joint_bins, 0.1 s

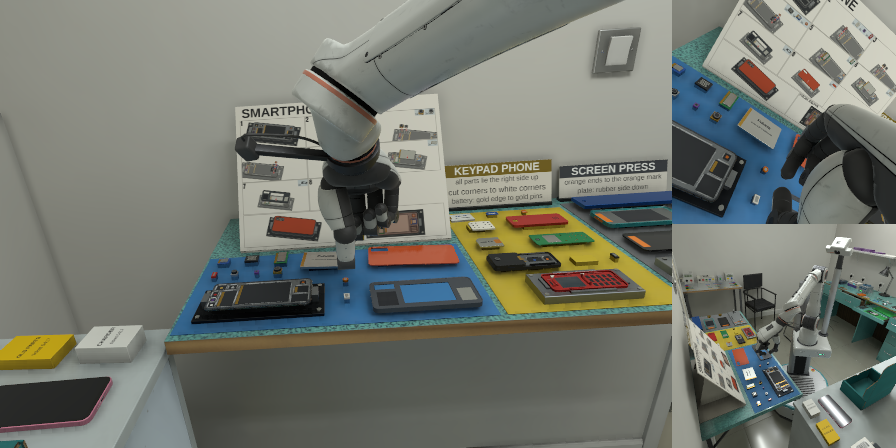R joints 27 -7 118 -47 52 45, 480 -293 72, -2 0 -100, 40 -92 0, 3, tips 24 49 154, 26 85 156, 9 62 105, -14 57 93, -30 56 84. Torso joints 421. Camera 199 216 378, 47 -79 -39, -87 -48 -6

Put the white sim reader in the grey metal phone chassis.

128 128 129 128 128 129 5 128 128 128 128 128 128 128 128 128 128 128 128 128 128 128 128
